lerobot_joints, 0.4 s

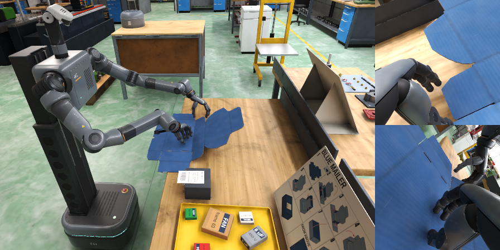R joints 36 26 -44 84 57 -50 -48, 630 -14 20, 35 2 -94, 12 99 6, 31, tips 18 30 121, 27 79 124, 6 76 124, -16 83 121. L joints 34 36 -31 72 47 -48 28, 712 243 33, 1 -30 -95, -100 -1 -1, 62, tips 16 -7 124, 27 -86 125, 6 -86 125, -16 -86 121. Torso joints 675. Base. Camera 762 -1160 843, -8 84 -53, 100 8 -4
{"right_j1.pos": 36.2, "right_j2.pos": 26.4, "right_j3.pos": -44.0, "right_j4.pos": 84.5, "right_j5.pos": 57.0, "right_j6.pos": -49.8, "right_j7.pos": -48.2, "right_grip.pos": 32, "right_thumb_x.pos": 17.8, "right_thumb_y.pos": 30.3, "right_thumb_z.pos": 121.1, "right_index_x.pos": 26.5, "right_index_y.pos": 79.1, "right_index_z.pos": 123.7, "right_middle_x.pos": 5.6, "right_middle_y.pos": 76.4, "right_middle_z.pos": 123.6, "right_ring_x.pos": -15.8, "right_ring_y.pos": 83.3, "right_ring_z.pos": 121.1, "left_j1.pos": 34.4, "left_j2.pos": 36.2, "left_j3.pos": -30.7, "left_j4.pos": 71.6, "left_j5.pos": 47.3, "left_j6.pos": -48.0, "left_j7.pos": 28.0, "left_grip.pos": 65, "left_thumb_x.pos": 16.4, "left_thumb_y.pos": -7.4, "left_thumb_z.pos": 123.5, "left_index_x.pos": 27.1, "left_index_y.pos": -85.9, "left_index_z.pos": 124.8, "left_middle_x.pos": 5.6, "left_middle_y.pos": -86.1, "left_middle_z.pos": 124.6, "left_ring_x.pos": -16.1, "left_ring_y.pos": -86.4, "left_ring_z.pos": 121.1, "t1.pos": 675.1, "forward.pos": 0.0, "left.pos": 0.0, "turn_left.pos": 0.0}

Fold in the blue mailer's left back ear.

{"right_j1.pos": 36.3, "right_j2.pos": 25.9, "right_j3.pos": -44.9, "right_j4.pos": 82.4, "right_j5.pos": 56.5, "right_j6.pos": -49.8, "right_j7.pos": -48.6, "right_grip.pos": 62, "right_thumb_x.pos": 16.4, "right_thumb_y.pos": 6.6, "right_thumb_z.pos": 123.7, "right_index_x.pos": 26.5, "right_index_y.pos": 83.8, "right_index_z.pos": 124.7, "right_middle_x.pos": 5.6, "right_middle_y.pos": 82.4, "right_middle_z.pos": 124.6, "right_ring_x.pos": -15.8, "right_ring_y.pos": 83.3, "right_ring_z.pos": 120.1, "left_j1.pos": 35.0, "left_j2.pos": 35.8, "left_j3.pos": -30.9, "left_j4.pos": 70.3, "left_j5.pos": 47.9, "left_j6.pos": -47.8, "left_j7.pos": 27.4, "left_grip.pos": 65, "left_thumb_x.pos": 16.5, "left_thumb_y.pos": -7.4, "left_thumb_z.pos": 123.5, "left_index_x.pos": 27.5, "left_index_y.pos": -85.8, "left_index_z.pos": 124.8, "left_middle_x.pos": 5.6, "left_middle_y.pos": -86.2, "left_middle_z.pos": 124.6, "left_ring_x.pos": -16.6, "left_ring_y.pos": -86.7, "left_ring_z.pos": 121.1, "t1.pos": 674.4, "forward.pos": 0.0, "left.pos": 0.0, "turn_left.pos": 0.0}
